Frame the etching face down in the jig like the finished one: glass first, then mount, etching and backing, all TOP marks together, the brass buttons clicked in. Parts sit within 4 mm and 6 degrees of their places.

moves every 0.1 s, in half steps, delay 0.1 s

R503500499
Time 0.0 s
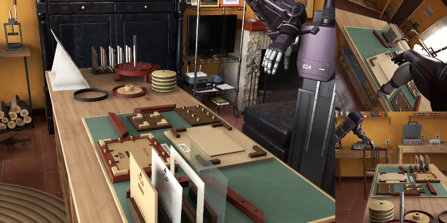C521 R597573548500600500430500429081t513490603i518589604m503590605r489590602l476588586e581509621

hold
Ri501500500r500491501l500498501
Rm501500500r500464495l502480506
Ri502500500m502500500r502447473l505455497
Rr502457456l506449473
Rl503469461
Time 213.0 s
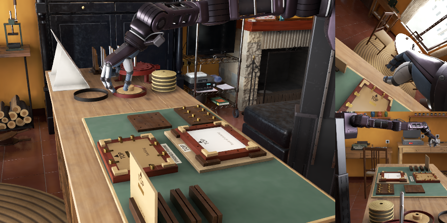C521 R470570473500600501407500464022t513522605i520556605m505556605r492534555l482533550e537524532

B507506500
B508507500
B518515499
B531524498
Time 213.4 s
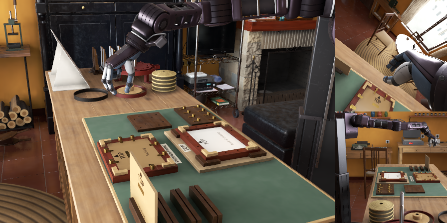C521 R470570471501600500407500464022t513522605i520556605m505556605r492534555l482533550e540524527

B540532498
B546537499
R503500497 B548539499
B546538498
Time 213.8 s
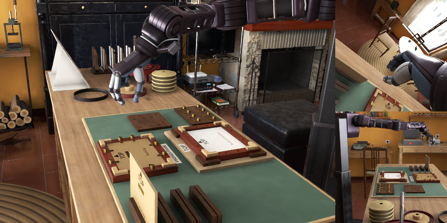C521 R480570446500600501407500464022t513522605i520556605m505556605r492534555l482533550e547524505

B542534498
B534528499
B525520499
B514511499
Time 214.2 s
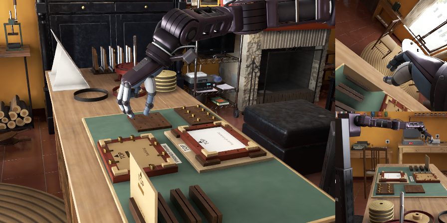C521 R486570428500600501406501465022t513522605i520556605m505556605r492534555l482533550e554524487

hold
hold
hold
hold
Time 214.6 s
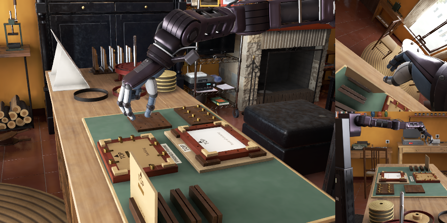C521 R485570429501600500406500465022t513522605i520556605m505556605r492534555l482533550e554524486

hold
hold
hold
hold
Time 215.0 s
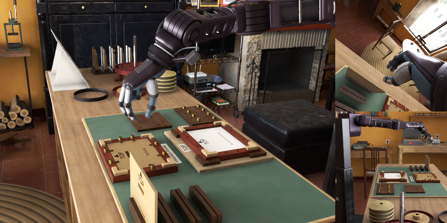C521 R486570428500600500406500465022t513522605i520556605m505556605r492534555l482533550e554524486

R504498499
R506498496
hold
R505496498
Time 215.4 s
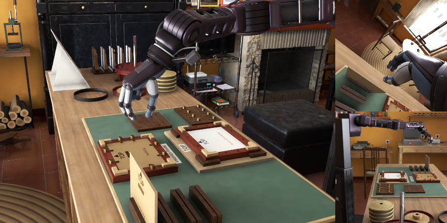C521 R486570427500600500406500465022t513522605i520556605m505556605r492534555l482533550e555524485

hold
R504498501
hold
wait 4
R505496504
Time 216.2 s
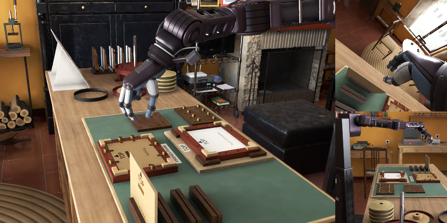C521 R486570427500600500406500465022t513522605i520556605m505556605r492534555l482533550e555524485

hold
hold
hold
R504500499
R504506499e501508498
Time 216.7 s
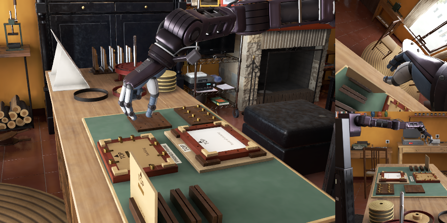C521 R486570428500600500406500465022t513522605i520556605m505556605r492534555l482533550e554524486

R504520501e501522498
R504534501e501536498
R504546501e501544498
R504548501e499544497
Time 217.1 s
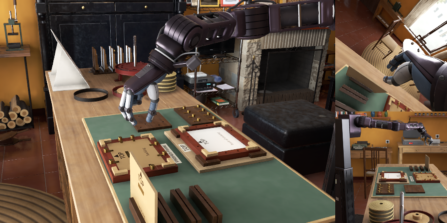C521 R487575428500600500406501465022t513522605i520556605m505556605r492534555l482533550e555530486

R504544501e500542500
R504540501e500544500
R502542501e501546498
R502546501e501550496
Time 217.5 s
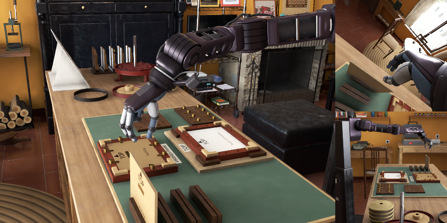C521 R486586428500600500406500465022t513522605i520556605m505556605r492534555l482533550e554539486

R504546499e501550498
R504544501e501548498
R504538501e501542498
R504534501e501536498
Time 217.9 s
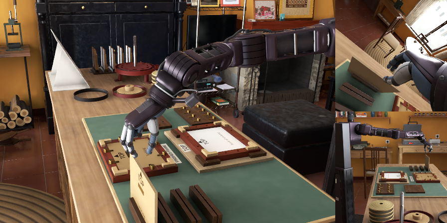C521 R486595427500600500406500465022t513522605i520556605m505556605r492534555l482533550e555548486

R504532501e501534498
R504524501e498530499
R502512501e500522500
hold
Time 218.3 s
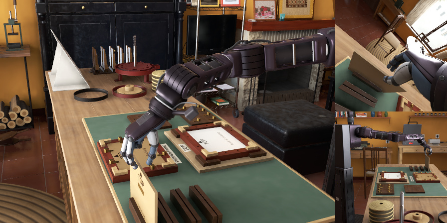C521 R487600428500600500406500465022t513522605i520556605m505556605r492534555l482533550e554554486

hold
hold
hold
hold
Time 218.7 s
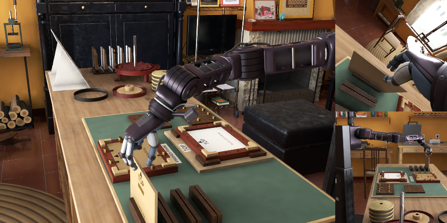C521 R486600427500600500406500465022t513522605i520556605m505556605r492534555l482533550e554554486

R505510498500502500500
R508520496
R508528496
R504530499499500502500
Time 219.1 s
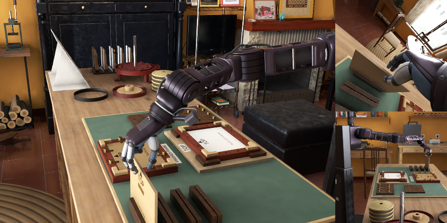C521 R487603427500600500406501465022t513522605i520556605m505556605r492534555l482533550e555555485

R502524501
R502516501
hold
hold
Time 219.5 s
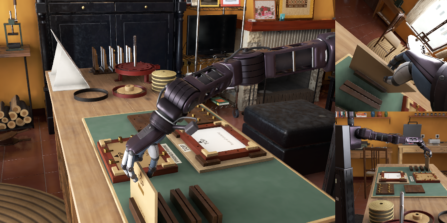C521 R487607427500600500406500466022t513522605i520556605m505556605r492534555l482533550e555557485

hold
Rt500506500i500496500m500495500
R504500501
Rt500506500i500495500m500495500
Rt500506500i500495500m500495500
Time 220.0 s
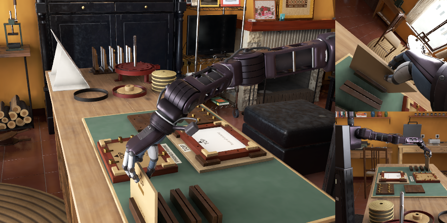C521 R487607427500600500406500465012t513527605i520552605m505551605r492534555l482533550e555557485

Rt500506500i500495500m500495500
Rt500506500i500495500m500495500
Rt500506500i500495500m500495500
Rt500501499m500500499
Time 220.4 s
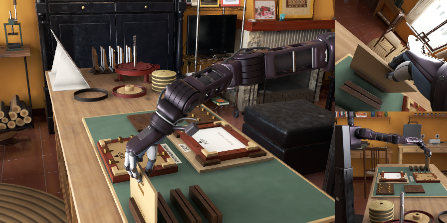C521 R487607427500600500406500465003t513531606i520547606m506547606r492534555l482533550e555557485

Rt501508497i499498499m499497498
Rt501515495i498496498m499494497r500500498l501500498
Rt502519493i498494497m499492497
Rt502517493i499493497m500492496r500500498
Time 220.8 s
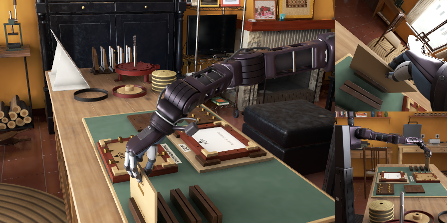C521 R487607427500600500406500465001t513533605i520547605m505547606r492534553l482533548e555557485

Ri499492497r500500498l501500498
Rr500500498
Rt501516494r500500498l500500498
hold
Rr500500498l500500498
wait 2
R504492501i498493497r500501498l500501499
R504486501
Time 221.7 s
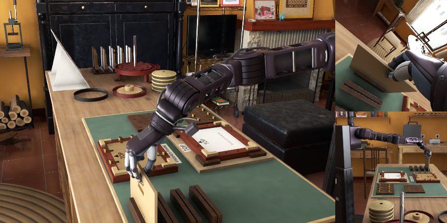C521 R487607427500600500406500465001t513533605i520547605m506547605r492534549l482533545e555557485

R504480501
R504476501
R504472501r499501499l500501499
R504470501
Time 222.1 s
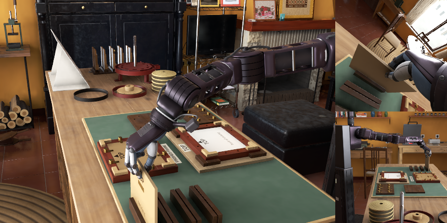C521 R487604427500600500406500465001t513533605i520547605m506547605r492535548l482534544e555556486

R502468501
R501468503
R504468501
R504470501
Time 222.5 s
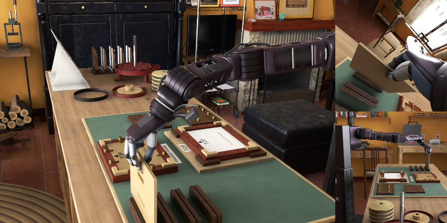C521 R487598427500600500406500465001t513533605i520547605m506547605r491536547l482535543e554554486

R504478501
hold
hold
hold
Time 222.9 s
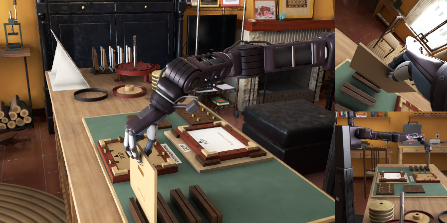C521 R487595427500600500406500465001t513533605i520547605m506547605r491536547l482535543e554553486

R504494501
R504484501e501484498
R504468501e499466497
R504454501e501454498
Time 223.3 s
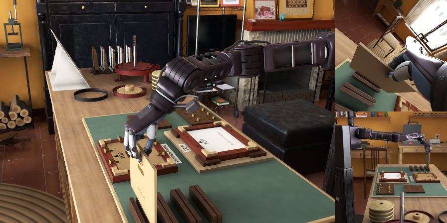C521 R487593427500600500406500465001t513533605i520547605m506547605r491536547l482535543e554549486

R504442501e501452498
R504436501e501448498
R504440499e501448498
R504450501e501452498
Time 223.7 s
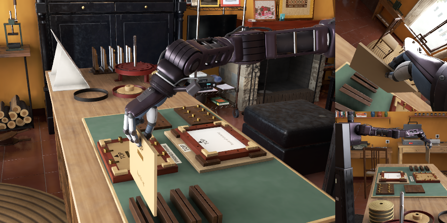C521 R487582427500600500406500465001t513533605i520547605m506547605r491536547l482535543e554539486

R504452501e501454498
R504450501e501452498
R504450501e501452498
R504450501e501452498
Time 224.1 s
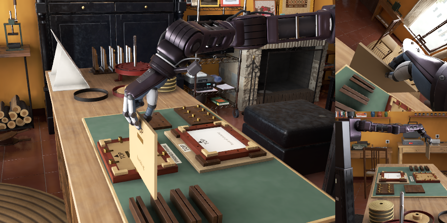C521 R487573427500600500406500465001t513533605i520547605m506547605r491536547l482535543e554530486

R504454501e501454498
R504466501e501462498
R504482501e501480498
Re501496498
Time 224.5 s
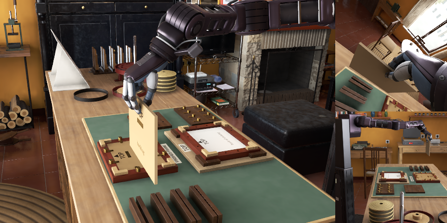C521 R487565427500600500406500465001t513533605i520547605m506547605r491536547l482535543e554522486

hold
hold
hold
hold
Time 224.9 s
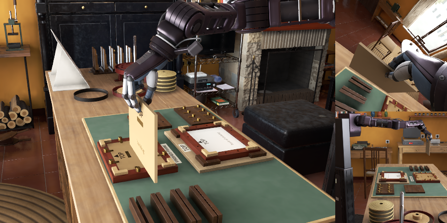C521 R487565427500600500406500465001t513533605i520547605m506547605r491536547l482535543e554523486

B498499500
B494495500
B486488500
R502496507498500499500 B478481500
B471475500
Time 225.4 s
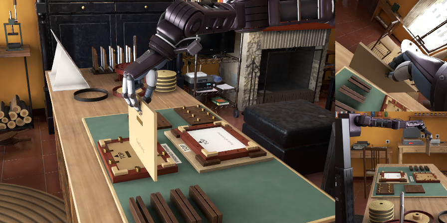C521 R485565430500600500406500465001t513533605i520547605m506547605r491536547l482535543e552523493

B464469500
B459465499
B454461499
B451459500
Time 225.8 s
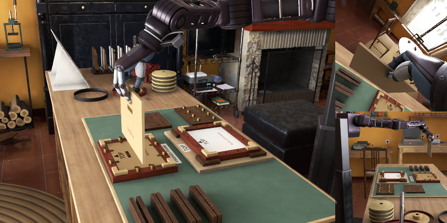C521 R477565451500600500406500466001t513533605i520547605m506547605r491536547l482535543e544523514

B448456500
B447454499
B448455499
R505498498 B448455500
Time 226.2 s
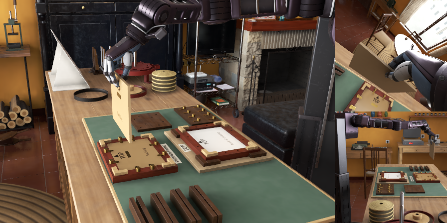C521 R467565479500600500406500466001t513533605i520547605m506547605r491536547l482535543e533523542

B451459500
B454461499
B459465499
B465470500
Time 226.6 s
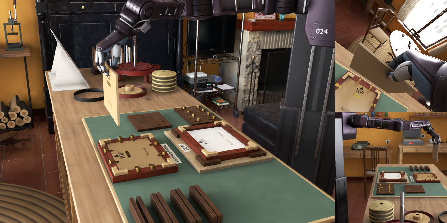C521 R457565505500600499406500466001t513533605i520547605m506547605r491536547l482535543e524523566

B471475500
B478481500
B485487500
B493494500
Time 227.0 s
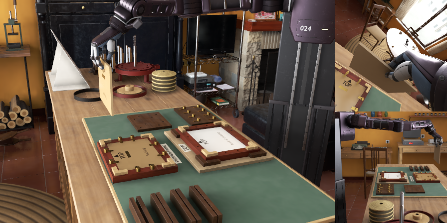C521 R452565519500600499406500466001t513533605i520547605m506547605r491536547l482535543e519523578

hold
hold
hold
hold
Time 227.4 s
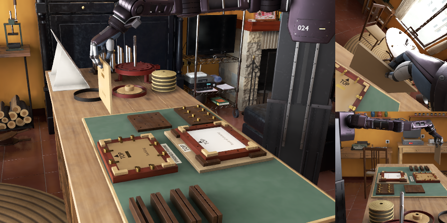C521 R452565519500600500406500466001t513533605i520547605m506547605r491536547l482535543e519523579

hold
hold
hold
hold
